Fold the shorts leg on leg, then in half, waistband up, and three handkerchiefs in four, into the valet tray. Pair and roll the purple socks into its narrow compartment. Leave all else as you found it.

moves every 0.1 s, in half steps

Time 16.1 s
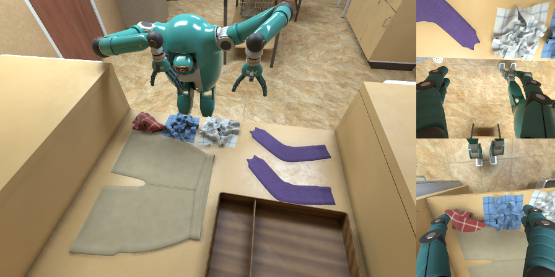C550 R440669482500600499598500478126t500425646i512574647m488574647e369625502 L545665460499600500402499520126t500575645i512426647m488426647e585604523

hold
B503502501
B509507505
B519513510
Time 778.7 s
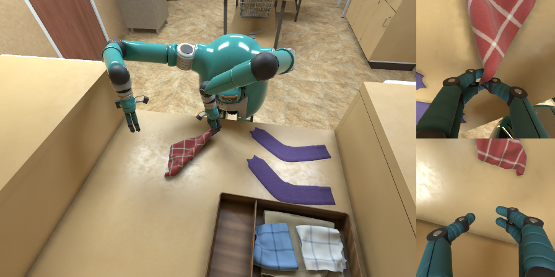C550 R415670412497599486530488406036t500473646i512526647m488526647e391622490 L502708437511598483446521582000t500501642i512494646m488498645e546605416

R522512518502488501500t500499500i500501500m500501500
R544526538502478501500t500498500i500502500m500502500
R557536551502472501500
R562538554502468501500t500498500i500503500m500503500
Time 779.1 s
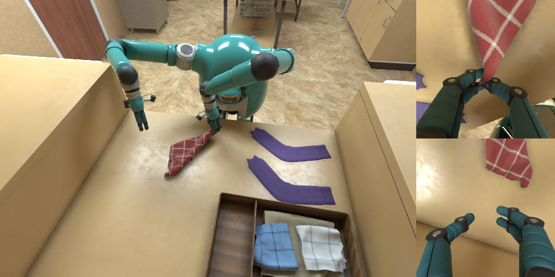C550 R423674419498599486543489410039t500471646i512528647m488527647e390622493 L502708437512598483447521582000t500501642i512494646m488498645e546605416

R562538554504468500500i500502500
R562538554504468500500t500498500i500502500m500503500
R558536550503470499500t500498500
R549532545503474499500
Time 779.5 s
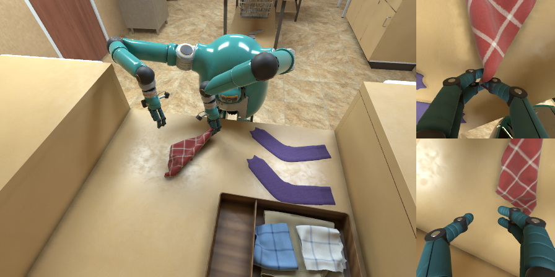C550 R436682430500599488563491423044t500469646i512530647m488530647e390623496 L502708437512598483447521582000t500501642i512494646m488498645e546605416

R531518527503486499500
R512506508
hold
R498500499500500500500
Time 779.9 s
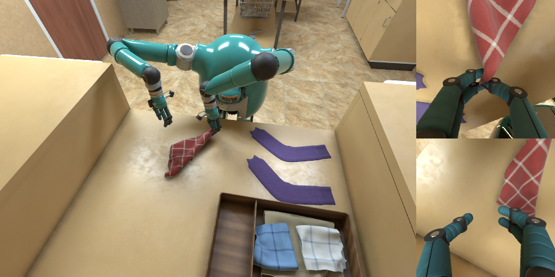C550 R440685434501599489568491427045t500468646i512530647m488531647e390623496 L502708437512598483447521582000t500501642i512494646m488498645e546605416

L500496500
L504480493500502500500
L507462486498504499500
L510452480498506499500e529468504
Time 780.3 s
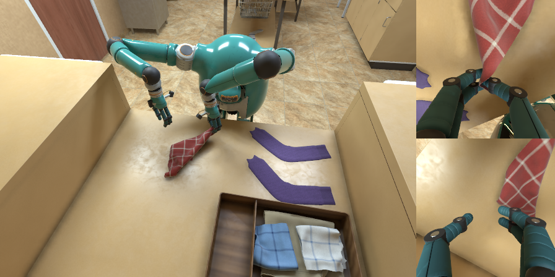C550 R440685434501599489568491427045t500468646i512530647m488531647e390623496 L503704436511598482448521583000t500501642i512494646m488498645e549603416

L509452478498508499500e531466505
L511452474496506498500
L513456471496506498500
L514458469496508498500
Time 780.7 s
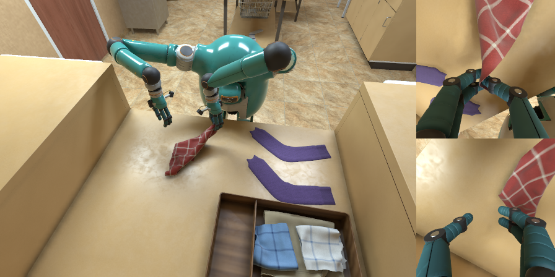C550 R440685434501599489568491427045t500468646i512530647m488531647e390623496 L505695431511597480452523584000t500501642i512494646m488498645e557596416

L515466467497508496500
L515476465497508496500
R502500501500502500500 L517484462498508499500
R504500500500506500500 L522488457498510499500
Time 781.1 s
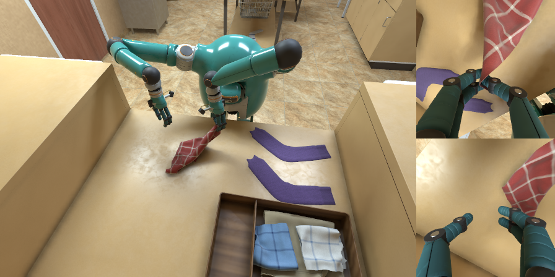C550 R440685434501599489567491426045t500468646i512530647m488531647e390623496 L509688423511597477458526587000t500501642i512494646m488498645e564595415

R507500499501510498500 L526490453496512498500
R512500499501510498500 L528494449496512498500
R514500498500510500500 L530494446496512498500
R519500498500510500500 L531494444496512498500e543500495
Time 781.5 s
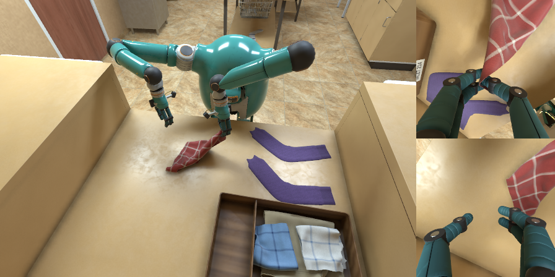C550 R442685433501599489562491422045t500468646i512530647m488531647e390624493 L514686412510596474466528590000t500501642i512494646m488498645e574595412

R521500499501510498500 L531496444496512498500m500513493
R521500499501510498500 L526498444496514500500
R521502499501510498500 L523502446496514498500
R521500499500512500500 L518502446496512498500
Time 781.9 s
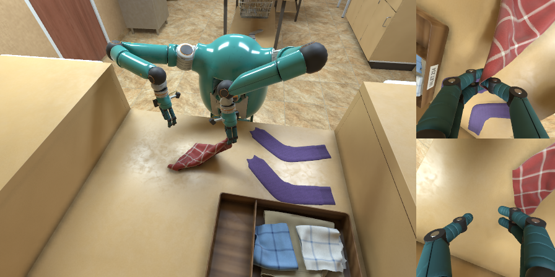C550 R447685433501599490555491417045t500468646i512530647m488531647e390625489 L520686400508595471476530592000t500501642i512494646m488498645e582597411

R523500498500514500500 L516508447496512500500
R525500499499516497500 L512518450496512500500
R526500497499516497500e507494477 L510526449496512500500
R528500498501516498500e508498471 L509532455496512498500
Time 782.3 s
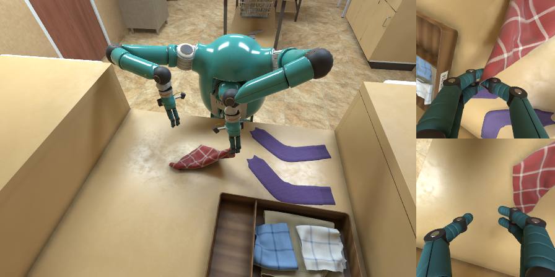C550 R451685433501599489547490412045t500468646i512530647m488531647e392625484 L522689390506595468483532593000t500501642i512494646m488498645e587601409

R530500499501514498500 L511536461496512498500
R530500499501514498500 L511536470497510501500
R530500497501514498500 L514536476499508502500e511518492
R532500498500514500500 L516536481500506500500
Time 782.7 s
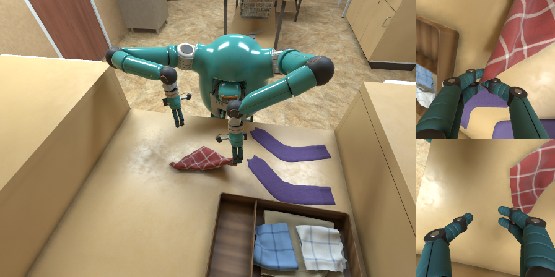C550 R459685432501599490536490407045t500468646i512530647m488531647e394626476 L525697382503594466491534594000t500501642i512495646m488498645e589606406

R530500499500512500500 L516534486498506499500
R518500500 L510522494
hold
L500500500
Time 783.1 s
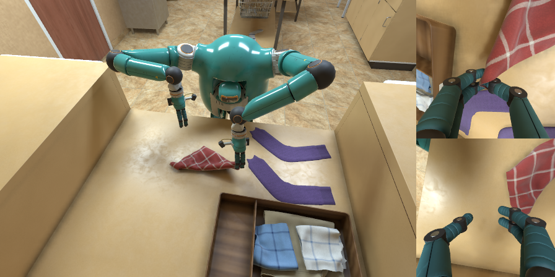C550 R463685432500599490531490405045t500468646i512530647m488531647e395626471 L527702380502594466494534594000t500501642i512495646m488497645e590608405

hold
hold
hold
R506500496500488500500 L500500500502498501500
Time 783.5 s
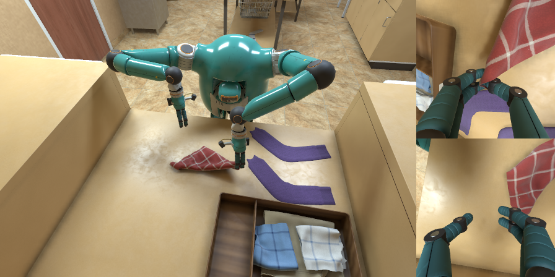C550 R463685432501599490531490406045t500468646i512530647m488531647e395626472 L527702380502594466493534594000t500501642i512495646m488497645e590608405

R513500493500478500500m500499500 L500500500504494502500
R518502491499472502500 L500500500504494502500
R517502488499470502500 L500500500504494502500
R517500488499468502500 L500500500503492504500
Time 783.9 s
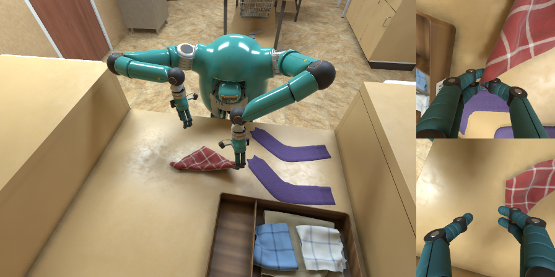C550 R466685430502599490551490414044t500468646i512530647m488530647e397628468 L527702380503595468488532594000t500501642i512494646m488498645e590609405

R519500489501466503500t500501500i500499500m500498500 L500500500503492504500
R519502489501466503500m500499500 L500500500504492502500
R519504489499466502500 L500500500504492502500
R517504488499464502500t500501500e512500481 L498500499503492504500
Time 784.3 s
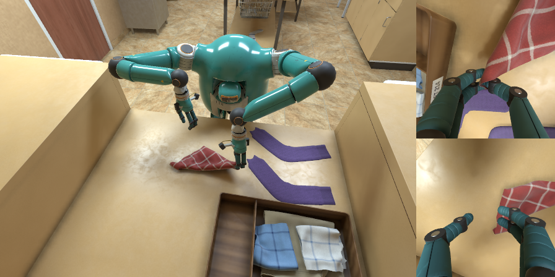C550 R471686428503599490571491430043t500469646i512529647m488529647e399629462 L527702380503596471482529594000t500500642i512494646m488498645e591609405

R520502488501464503500 L498500499503492504500
R520502488501464503500 L500500500504492502500
R520504488499462502500t500501500i500499500m500498500 L502500501505492503500
R518504487499462502500m500499500 L500500500504492504500
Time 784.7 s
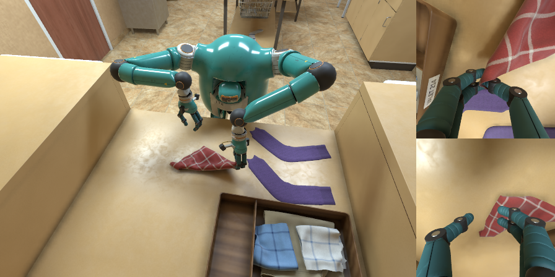C550 R475686425503600491588493453041t500470646i512529647m488528647e403630457 L527702380502596474475526593000t500500642i512494646m488498645e591610405

R518504487499462502500t500501500m500498500 L499500497503492504500
R520506488499462502500m500500499 L501500498504492502500
R520506488501460503500 L500500500504492502500
R518506487501460503500 L500500500504492502500
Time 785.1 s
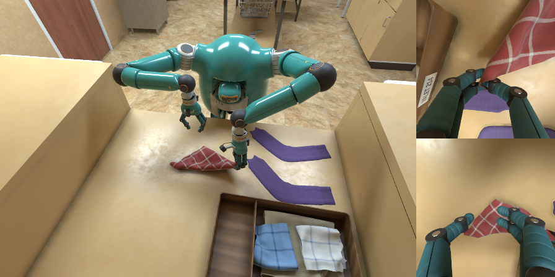C550 R479687423504600493598495480040t500471646i512528647m488528646e406632453 L527702380502597476469523592000t500500642i512494646m488498645e592610404

R518506487499462502500t500501500i500499500m500499500 L500500500504494502500
R518508487499462502500m500500501 L500500500504494502500
R518510487499462502500 L501500498504494502500
R518512487499462502500 L501500498504494502500
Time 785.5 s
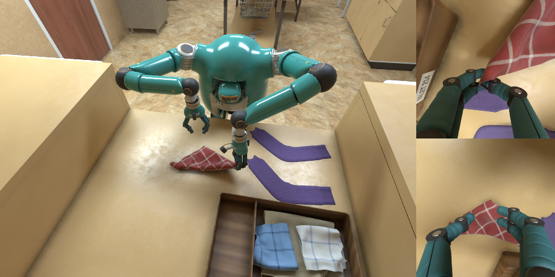C550 R482689420504600493600496505039t500471646i512528647m488528647e409635448 L527702380502598478466521592000t500500642i512494646m488498645e592611404

R518512487499462502500m500499500 L500500500504496502500
R515514488499462502500e514504485 L500500500504496502500
R515514488499464502500t500501500i500499500 L500500500504496502500
R515514488497464501500 L500500500504494502500
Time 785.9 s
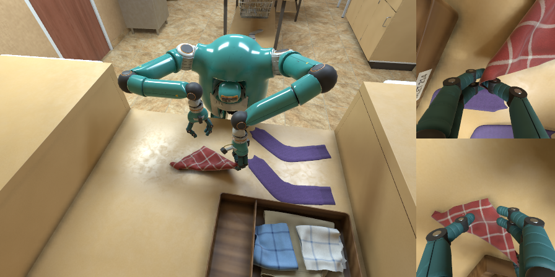C550 R486692417505600494593498536038t500472646i512527647m488527647e412636445 L527702380501598481462518591000t500500642i512494646m488498645e593611404

R515514488497464501500 L500498500504494502500
R513516487499466502500 L500500500504496500500
R513516487499468502500i500499500m500499500 L501500498504496500500
R513516488499468502500 L500500500504496502500
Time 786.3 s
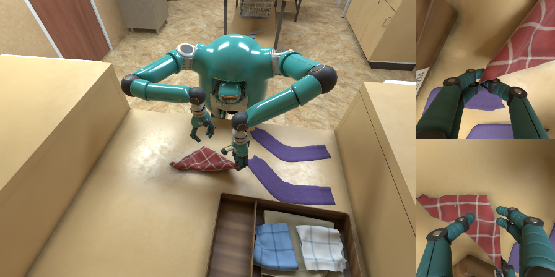C550 R489695414505600494583499556037t500472646i512527647m488527647e415639442 L527702380501599484459515590000t500500642i512494646m488498645e593612404

R513514488499470502500 L500500500504496502500
R513514488499472502500 L500500500502496501500
R512512490499474502500 L500500500502496501500
R507508495500484500500
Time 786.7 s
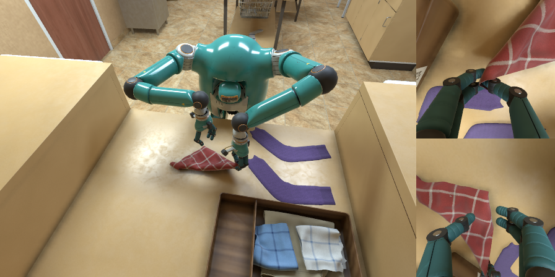C550 R492698412505600495568501573037t500472646i512526647m488526647e418641439 L527702380501599486456513589000t500500642i512494646m488498645e593612404

R501504498500494500500
hold
hold
R497514501502498501500t500501500m500499500
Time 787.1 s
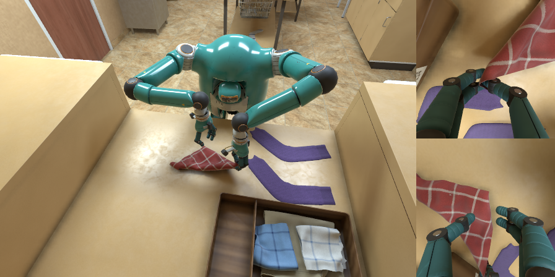C550 R492699412505600495567500574037t500472646i512526647m488526647e418641439 L527702380501599486456513589000t500500642i512494646m488498645e593612404

R497530501503496504500i500499500
R496540498504496506500
R496542498504494506500
R498544499504496504500
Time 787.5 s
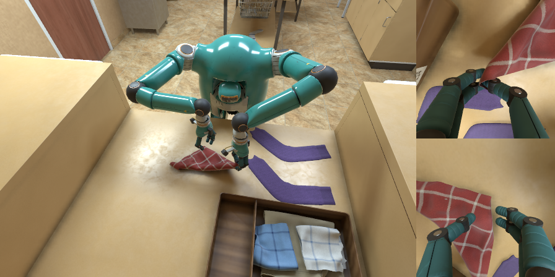C550 R491706412501600498564501577035t500473645i512525647m488526647e420645438 L527702380501599486456513589000t500500642i512494646m488498645e593612404

R500542500503498504500
R500540500502498501500
R501534498
R500522500500500500500
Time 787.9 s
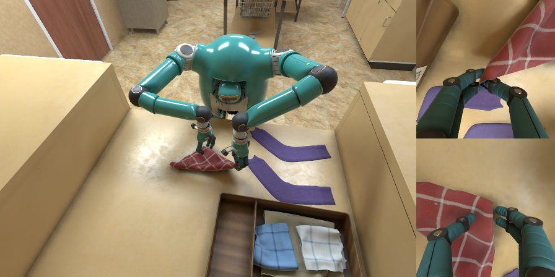C550 R491715412500600500563500577035t500473645i512525647m488526647e421650438 L527702380501599486456513589000t500500642i512494646m488498645e593612404

hold
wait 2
R500500500
R500502500
R500504500
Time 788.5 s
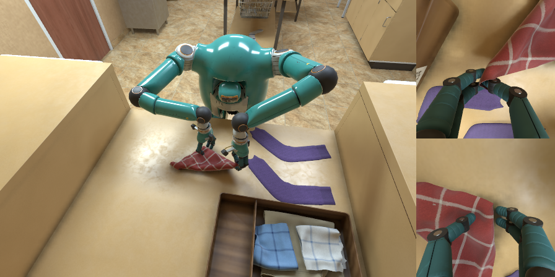C550 R491716412500600499563501577035t500473645i512525647m488526647e421651438 L527702380501599486456513589000t500500642i512494646m488498645e593612404

R500504500
R500504500
R500504500
R500504500
hold
R500504500
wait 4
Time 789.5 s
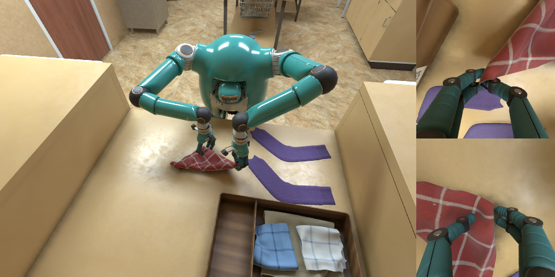C550 R491717412499600499563501577034t500474645i512525647m488526647e421651438 L527702380501599486456513589000t500500642i512494646m488498645e593612404

R500504500503498499500
Rt500501500i500498500m500498500
R501504498t500506499i500494499m500494499
R499504497503500499500t500501500i500499500m500499500
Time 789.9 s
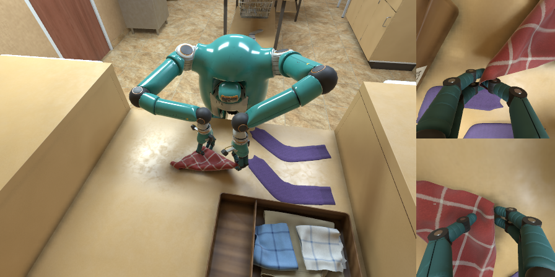C550 R490717412500600500563500578029t500476645i512522646m488523647e421651438 L527702380501599486456513589000t500500642i512494646m488498645e593612404

Rt500507498i500494498m500494498
R496502498t500515495i500488496m500488496
R496504498501500498500t500522491i500483494m500482494
R497502496501500498500t500518493i500486495m500485495
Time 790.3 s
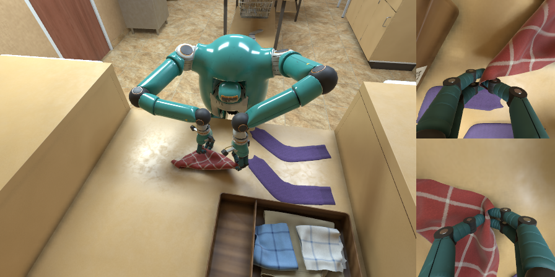C550 R490717411500600501563499578000t500493639i512510642m488510642e421652438 L527702380501599486456513589000t500500642i512494646m488498645e593612404

R497502496i500490497m500490497
R497502496t500507499i500493499m500492498
R499504497t500505499m500494499
R499504497t500508498i500492498m500492498
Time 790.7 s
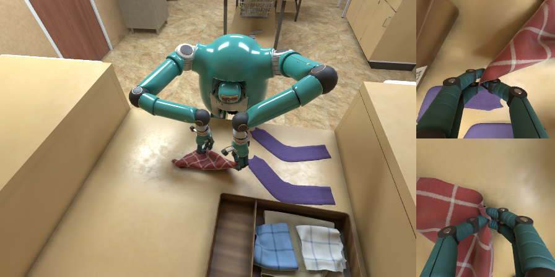C550 R490718410500600501563499578000t500495640i512508643m488508643e421652438 L527702380501599486456513589000t500500642i512494646m488498645e593612404

R496504498t500507498
R496504498501500498500t500509497i500490497m500490497
R497504496
R497504496t500511495i500488496m500488496
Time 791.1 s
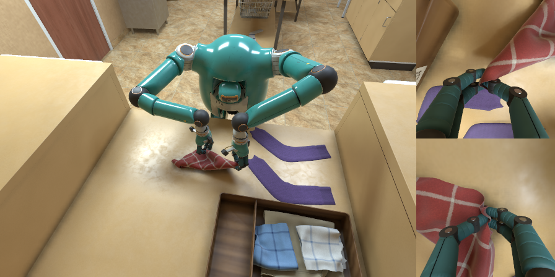C550 R489718410501600501563498578000t500495641i512508644m488507644e420652439 L527702380501599486456513589000t500500642i512494646m488498645e593612404

R496504496i500487495m500488495
Rt500513494m500487495
R496506496502500501500t500513493i500486494m500487494
R496504496
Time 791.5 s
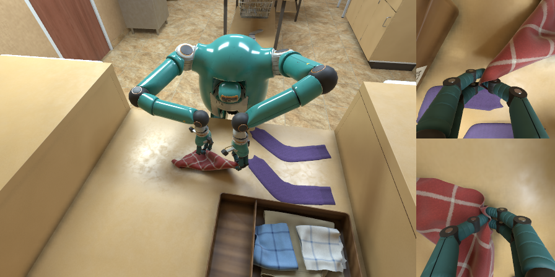C550 R489717409501600502563498578000t500495641i512508645m488507645e420652439 L527702380501599486456513589000t500500642i512494646m488498645e593612404

Rt500513493
hold
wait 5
R489484499495498502500 L496484500498506499500
R479466498492494503500 L492468503495512497500e495476509
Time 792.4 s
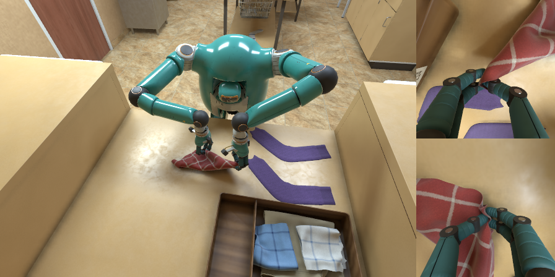C550 R488716409501600501562499578000t500495642i512508645m488507645e420651439 L527701380501599486458513590000t500500642i512494646m488498645e593612404

R472452497489492504500t500514493m500487494 L490456506492514498500e498468513
R473448500487492503500 L488456510492516498500e498472513
R472446502487490503500 L488454510492516498500e503474513
R472444502489490504500i500485493m500486493 L487452512492518498500e500472513
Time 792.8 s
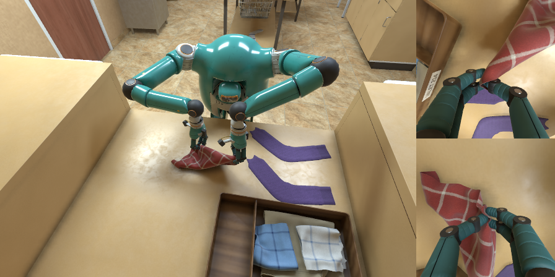C550 R482705409499600492557507582000t500495642i512508645m488507645e414643443 L525691381500598479469520593000t500500642i512494646m488498645e593605407

R470446505489490504500t500514492 L487454513493518496500e498474513
R470442507488490505500 L484448514492518498500e495474513
R470438507488488505500 L482442518492516498500e497466519
R470440511493488505500 L485444521495516497500
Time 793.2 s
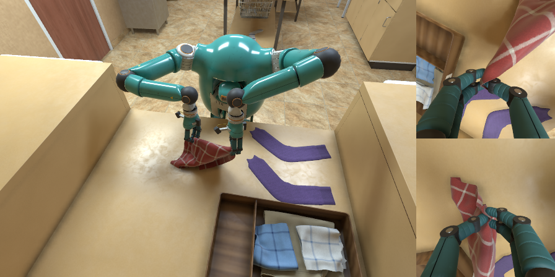C550 R475693410497599483550516585000t500495642i512508645m488507645e409636449 L522680384499597474481525595000t500500642i512494646m488498645e593599410

R470434511493488505500 L481438524494516499500
R469438513492488507500 L481442529495516497500
R469434513490486506500 L477438531492516498500
R467434517491486504500 L477436536492516498500
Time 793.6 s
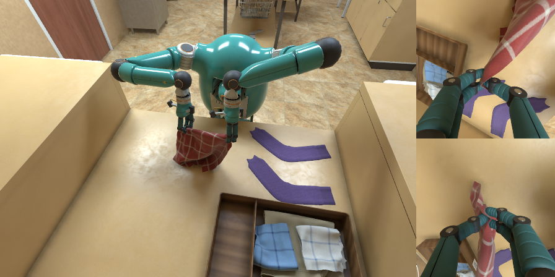C550 R470680412494597477542523588000t500495642i512508645m488507645e404627456 L518669389497595470492530595000t500500642i512494646m488497645e592593414

R469436518491486504500 L478440538495518497500
R470438519492488507500 L477442540495518497500
R470442519492488507500 L477446540494516499500e489468526
R469448520491488504500 L477448540494514499500
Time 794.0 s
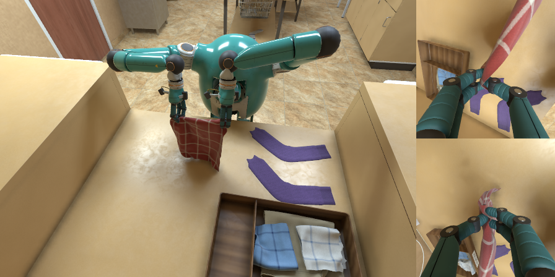C550 R462665416493595469531531590000t500495642i512508645m488507645e400621466 L512654398493593465505535593000t500500642i512494646m488497645e590586419

R470452523493490505500 L478456543495512497500
R472454524493492505500e485474551 L479456545495510497500
R474460529494494504500 L481464546495508497500
R476462535495494502500 L481466546496508498500
